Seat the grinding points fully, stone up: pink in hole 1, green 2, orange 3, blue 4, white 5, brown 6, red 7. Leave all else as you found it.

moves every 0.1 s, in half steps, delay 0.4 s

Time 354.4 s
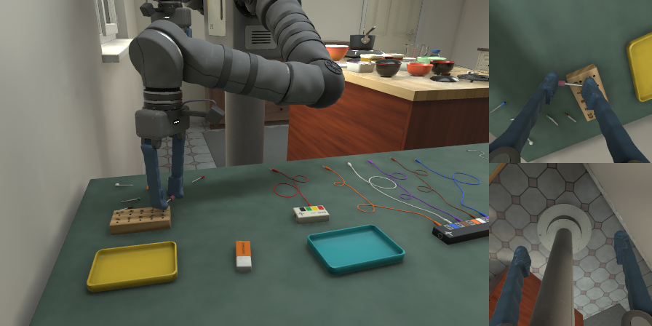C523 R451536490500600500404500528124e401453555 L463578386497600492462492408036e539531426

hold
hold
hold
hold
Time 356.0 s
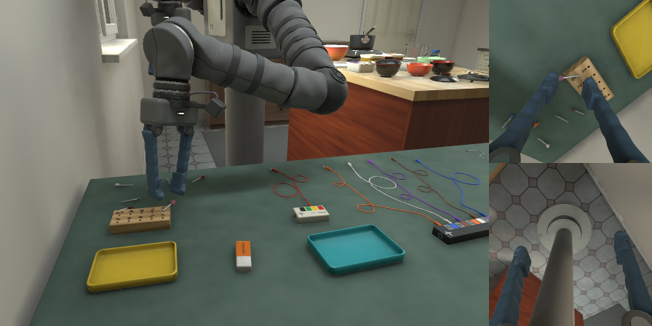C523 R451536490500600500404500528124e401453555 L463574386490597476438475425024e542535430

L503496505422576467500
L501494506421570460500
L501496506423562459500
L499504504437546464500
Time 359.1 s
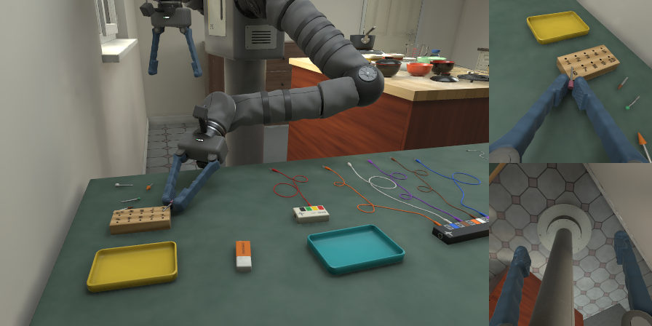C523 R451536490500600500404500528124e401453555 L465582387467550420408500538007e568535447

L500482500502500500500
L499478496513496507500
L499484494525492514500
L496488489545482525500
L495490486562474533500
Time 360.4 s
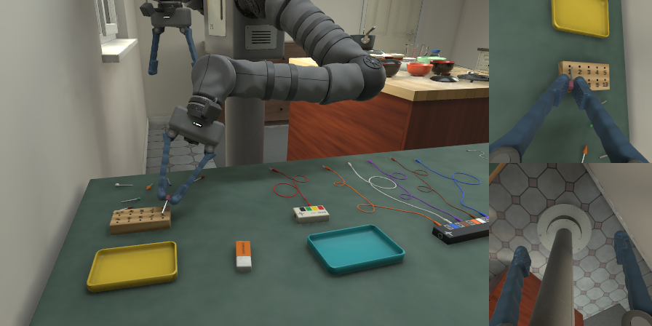C523 R451536490500600500404500528124e401453555 L463577383467581451409459494006e566530440

L491486486575440495500
L493484486568444490500
L497486487554454490500e442422451
L501488488537466492500
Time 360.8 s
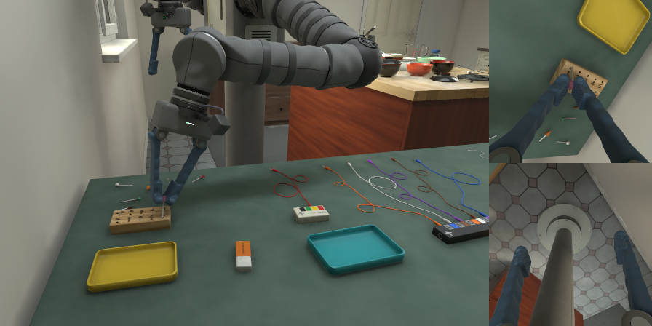C523 R451536490500600500404500528124e401453555 L462575380471594483422466447006e558520428

L501494494520480494500
hold
L500500500502498499500
hold
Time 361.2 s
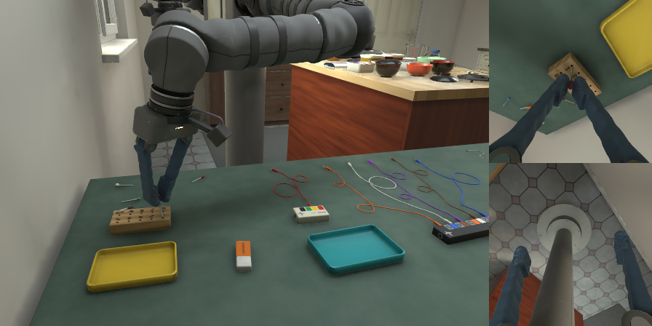C523 R451536490500600500404500528124e401453555 L461573378477597511443495418006e547504417

hold
L498506501500502502500
L498510501500504502500
L498510501
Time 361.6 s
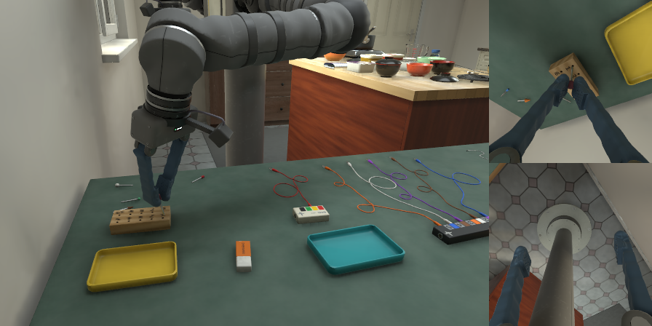C523 R451536490500600500404500527124e401453555 L461572377478596515448501415006e544502415

L498506501
L498504501500502500500
L498504501
hold
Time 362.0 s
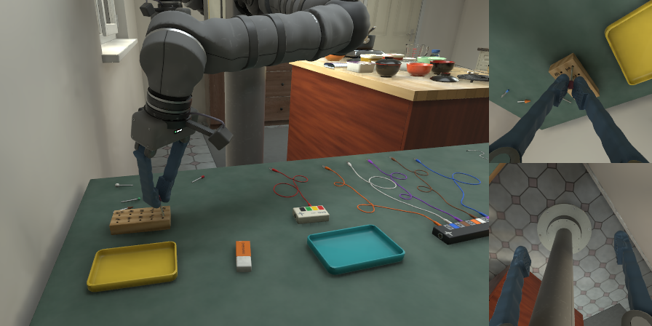C523 R451536490500600500404500528124e401453555 L461573377477596516447501415006e544502415

L500502500501500502500
L500502500508500510500
L502502499514500520500
L507502496518500527500
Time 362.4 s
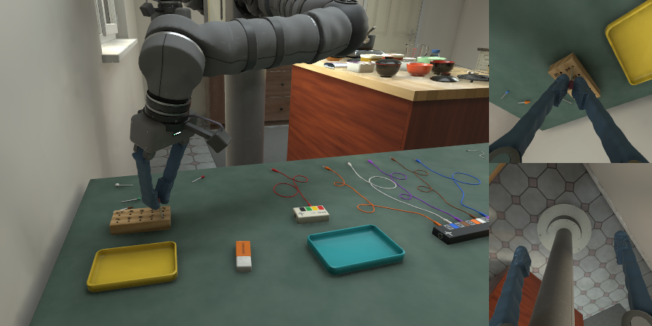C523 R451536490500600500404500528124e401453555 L460574378477596516446501416006e543503415

L507502496518500527500
L505502495512500519500
L502500499
hold
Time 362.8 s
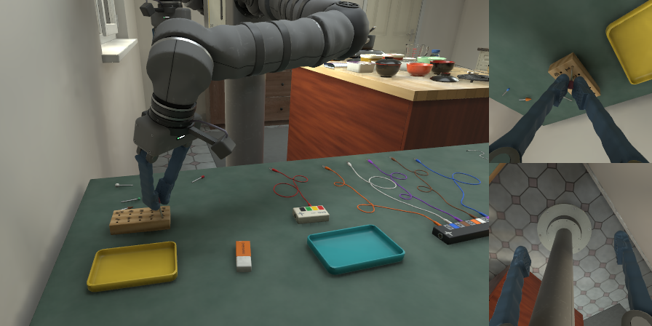C523 R451536490500600500404500528124e401453555 L460574377471593520446501416006e544505416

hold
hold
L500502500501500502500
L500506500503500503500
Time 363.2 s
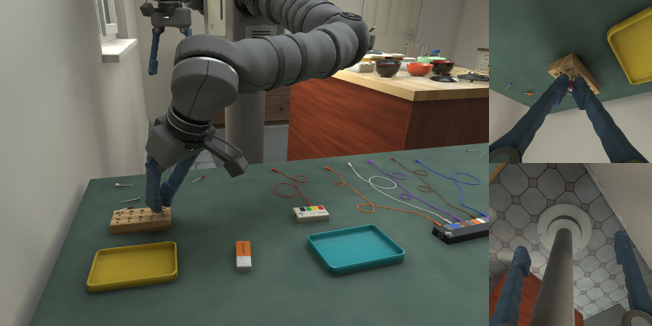C523 R451536490500600500404500528124e401453555 L461574377461588527445501416006e546509418

L500512500
L500514498
L500518498
L500520500
L500518500500500500500
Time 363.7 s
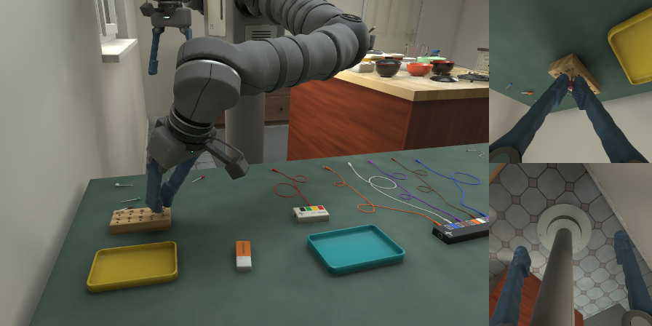C523 R451536490500600500404500528124e401453555 L461575377460588528445502416006e546510418

L500518500500500500506
hold
hold
hold
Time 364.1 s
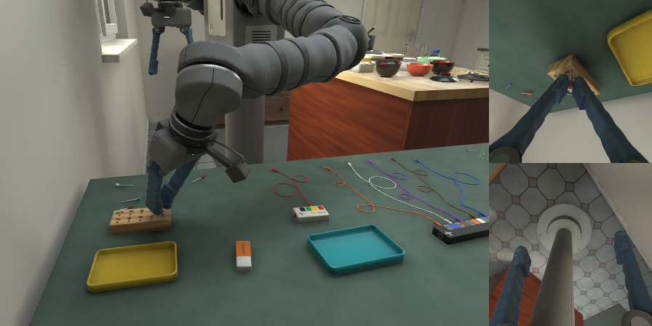C523 R451536491500600500404500528124e401453555 L461575377460587528445502416006e545511418

hold
hold
hold
hold
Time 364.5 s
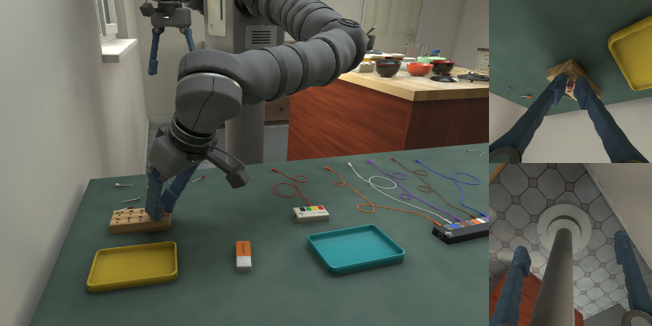C523 R451536490500600500404500528124e401453555 L461578377460587528445502416012e545512418

L502490500
L500480502
L494474509495504497500
L486478517489512495533
L472492532478526489500
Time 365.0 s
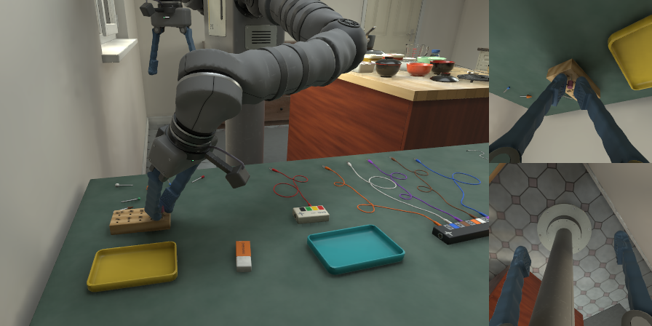C523 R451536490500600500404500528124e401453555 L461577377460587528445502416012e545512418

L455508551469540482500
L440520568461554474500
L432524578456562471500
L432526578458564467500
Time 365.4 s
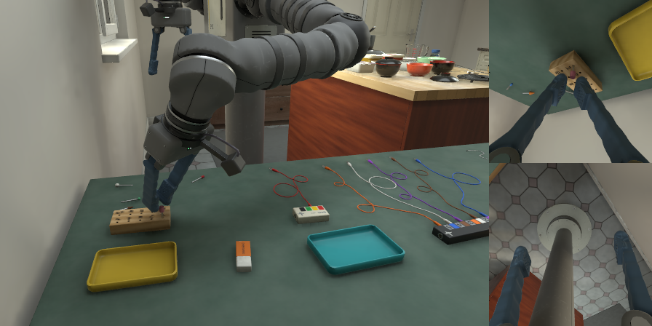C523 R451536490500600500404500528124e401453555 L460574378462589526442499418012e546509418

L433522572464560469500
L446516555474548473500
L461508536482534481500
L479504520490518489500
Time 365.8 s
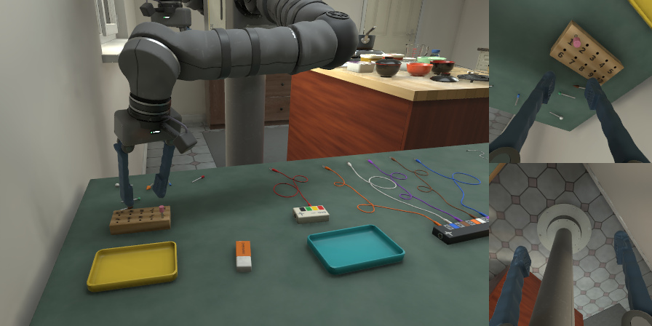C523 R451536490500600500404500528124e401453555 L452576388479597516423494437045e540509416

hold
hold
hold
hold
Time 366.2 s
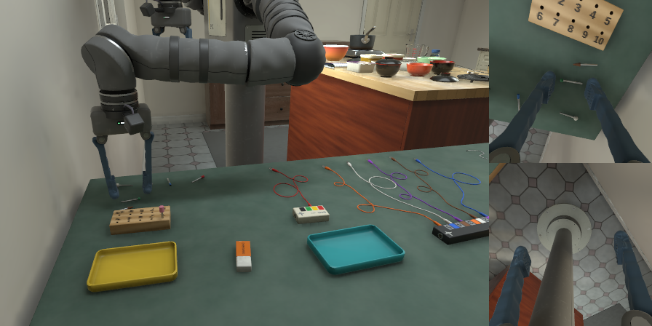C523 R451536490500600500404500528124e401453555 L442580399499600501407499464045e525517416

L500508500
L500516500
L500522502500502500500
L500524502
L502522500e498518508
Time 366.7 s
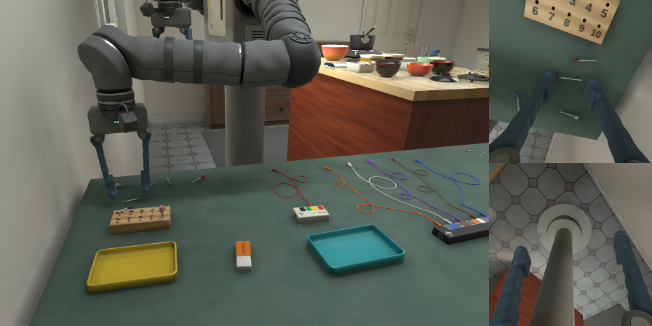C523 R451536490500600500404500528124e401453555 L441580399500600500406500466045e523518416

L502516500
L500510500
hold
L500504500500500500489
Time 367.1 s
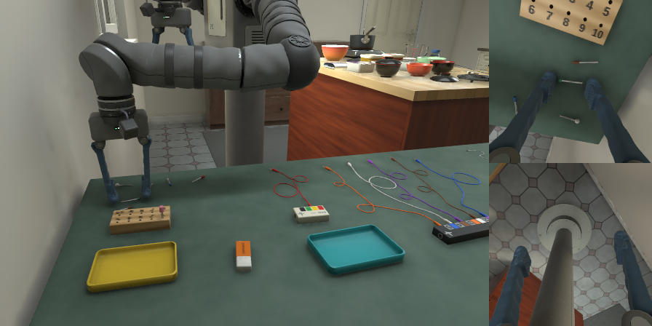C523 R451536490500600500404500528124e401453555 L441583400500600500406500467045e523519416

hold
hold
hold
hold
hold
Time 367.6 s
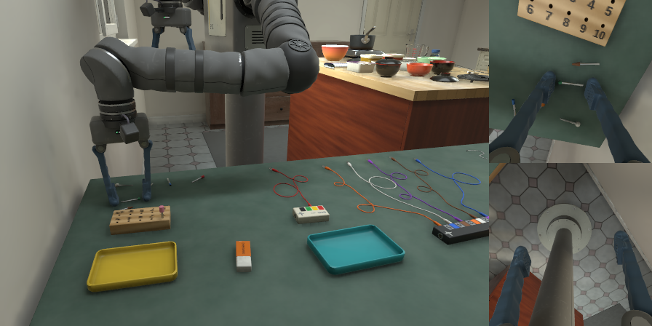C523 R451536490500600500404500528124e401453555 L441585400500600500406500467045e523521417

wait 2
L502490500
L502480499500496500500
L508474492498480500500
L514476485498458500500
L527480474498426500500
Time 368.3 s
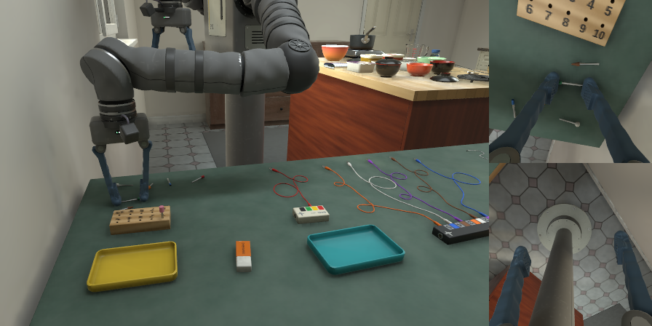C523 R451536490500600500404500528124e401453555 L441585399500600500406500467035e523521417

L537482464498400501500
L546484455498380501500
L549486452498370501500e539452491
L549486452498370501500e537454492
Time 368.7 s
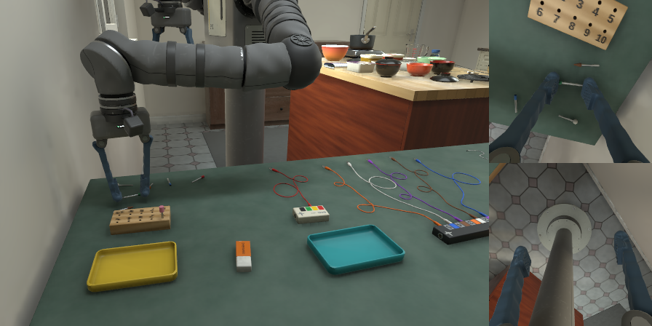C523 R451536490500600500404500528124e401453555 L442581398500600499409500458035e524518416

L546486455495378503500e534456494
L537488464495402503500
L526492475498430501500
L513496487500460502500
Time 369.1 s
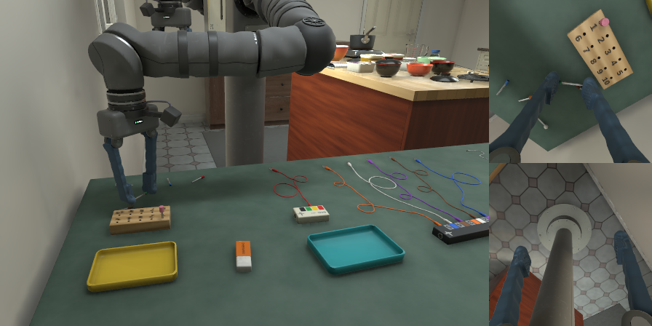C523 R451536490500600500404500528124e401453555 L449579392500600498452498412035e530511414

L506498493500482500500
hold
hold
hold
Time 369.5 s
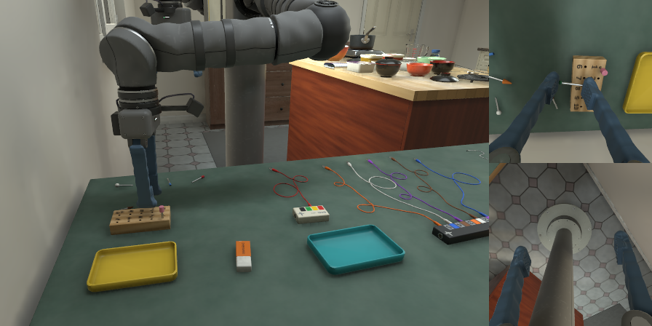C523 R451536490500600500404500528124e401453555 L456577385501600496511496401035e535504413

L500508500
L500514500500502500500
L500518500
L500514500
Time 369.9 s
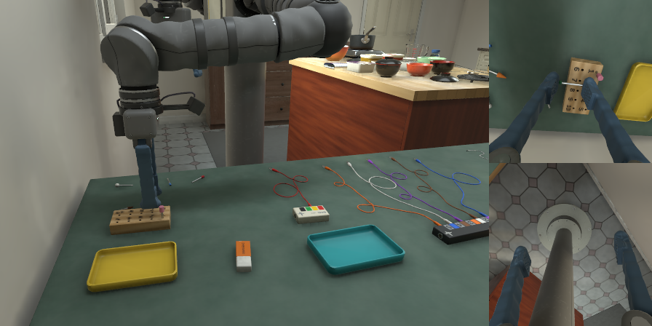C523 R451536490500600500404500528124e401453555 L457576384501600496519496402035e535503413

L500510500
L500506500
hold
L500502500500500500510
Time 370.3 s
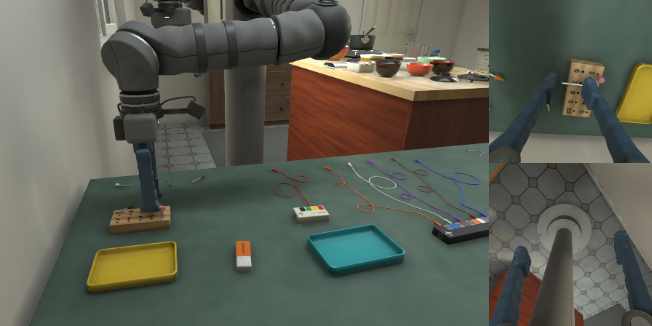C523 R451536490500600500404500528124e401453555 L457579385501600496518496402035e535504413

L500500500
hold
hold
hold
hold
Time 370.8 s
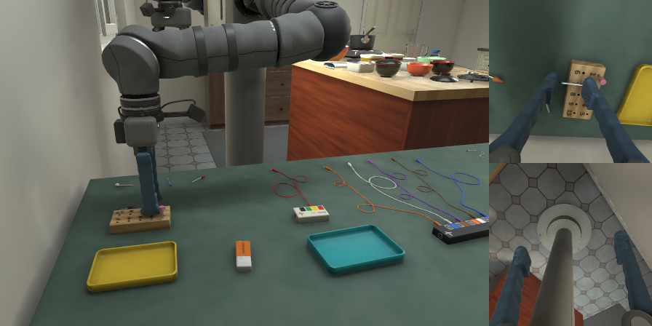C523 R451536490500600500404500528124e401453555 L457580385501600496518496402035e535505413

hold
hold
L500488500
L500478500
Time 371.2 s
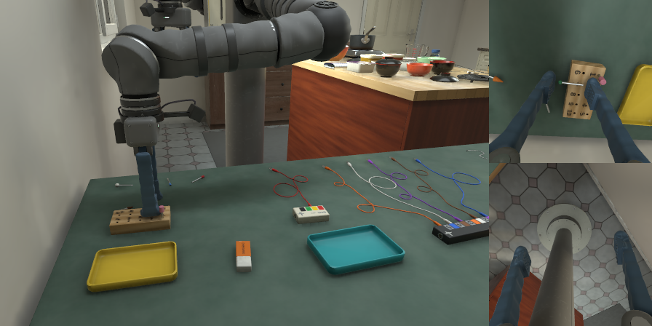C523 R451536490500600500404500528124e401453555 L457580385501600496518496402045e535505413

L500470500496508499500
L500472502488518497500
L500480502478536491500
L500490502466554486469
L499496504460568478500
L499500506456576471500
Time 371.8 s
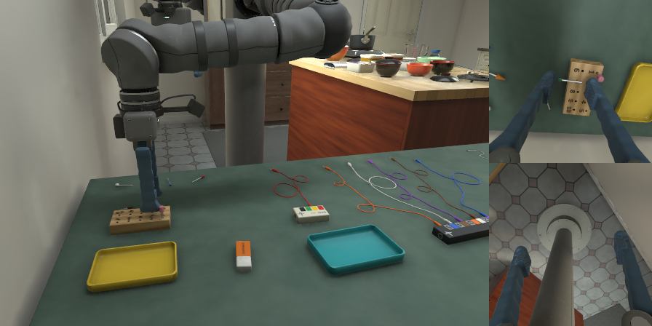C523 R451536490500600500404500528124e401453555 L457577384501600495517495402045e535503413

L499500506454580462500
L499498506451580455500
L499498506452576450500
L499498506454572444500
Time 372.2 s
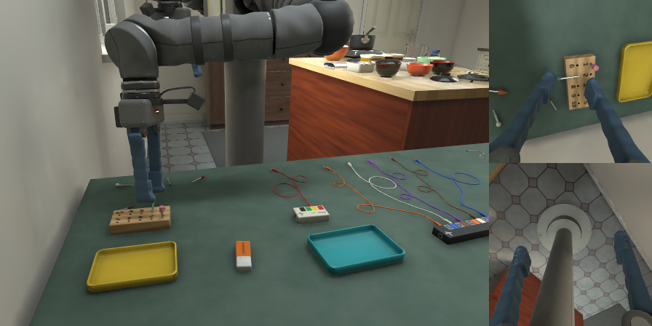C523 R451536490500600500404500528124e401453555 L457574385504598478489479403045e536502413

L497498505455568438500
L497496505456564434500
L499496506459556432500
L499498506462546435500
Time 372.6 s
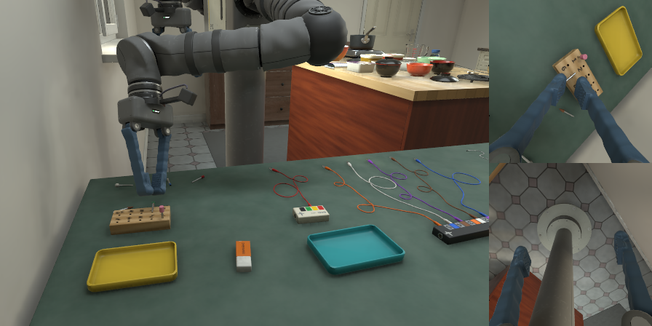C523 R451536490500600500404500528124e401453555 L457574386510586450442464427014e533508414

L499508504471534448500
L499520504480522462500
L500528502489512479500
L500530502
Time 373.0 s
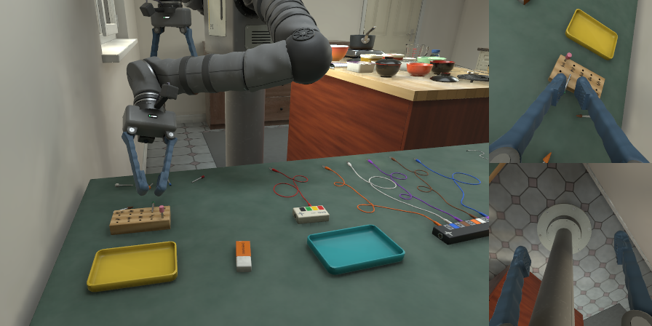C523 R451536490500600500404500528124e401453555 L456574387514566426409478464014e528517416

L500520500
hold
L500504500
hold
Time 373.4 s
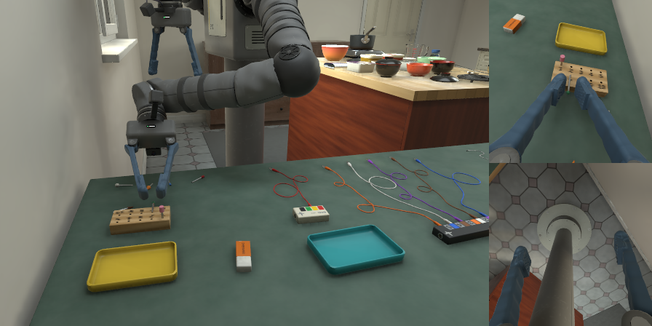C523 R451536490500600500404500528124e401453555 L456576387516551415402499481014e524524419

hold
hold
L500506500
L500512500
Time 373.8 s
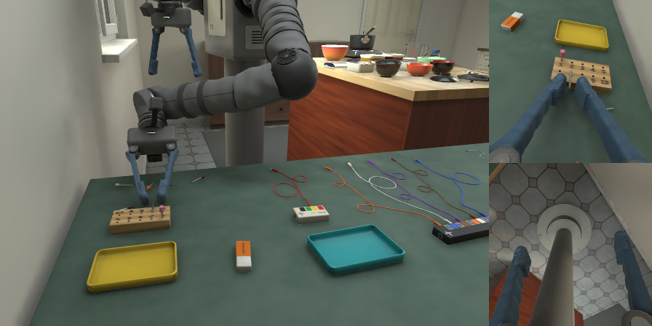C523 R451536490500600500404500528124e401453555 L456579387516550415402500482014e523525419

L500516500
L500516500
hold
L500506500
hold
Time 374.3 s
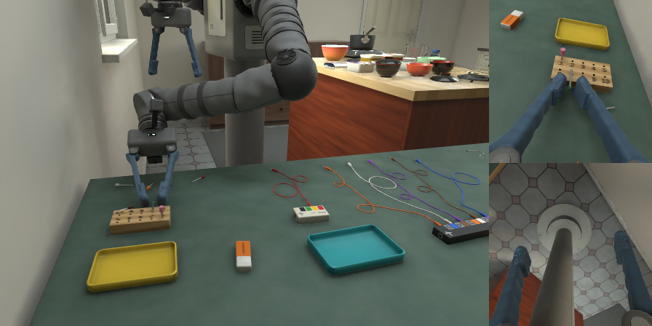C523 R451536490500600500404500528124e401453555 L456580387516550415402500482014e523525419

hold
L500500500500500500493
hold
hold
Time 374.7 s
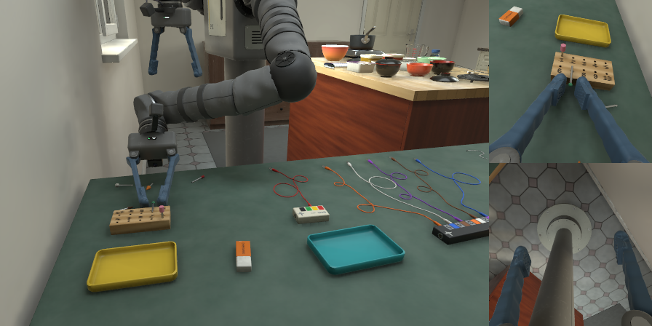C523 R451536490500600500404500528124e401453555 L456582387516550415402500482014e523526420

hold
hold
hold
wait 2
L500490498
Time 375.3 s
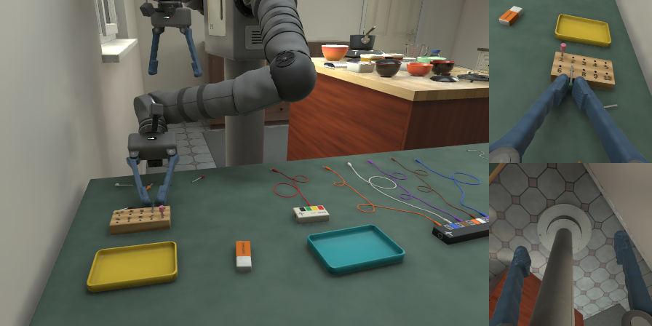C523 R451536490500600500404500528124e401453555 L456582387516550415402500482005e523526420

L500482498501498502500
L501478496505494515500
L501484494507486530500
L501488488514474553500
L500490482521464569500
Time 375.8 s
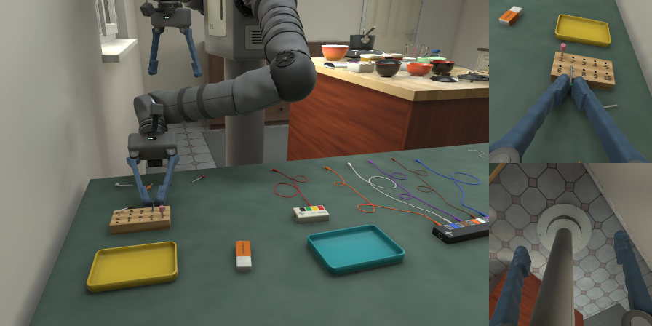C523 R451536490500600500404500528124e401453555 L456581387516550415402500482005e523526420

L499488479526456580500
L499488477529450583500
L499488477532444582500
L499488479535440578500
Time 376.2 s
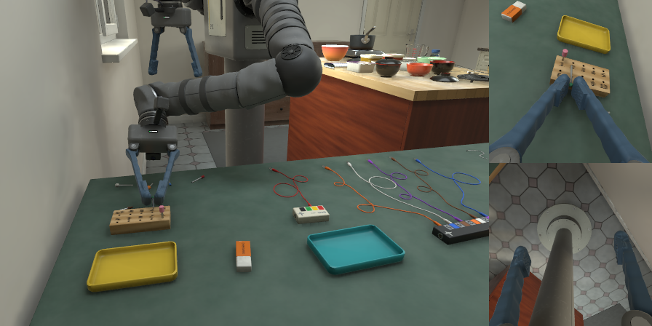C523 R451536490500600500404500528124e401453555 L456579386514555418404486475005e525522418

L497486479538436575500
L499486479540432571500
L499486477542428566500
L499486477545426562500
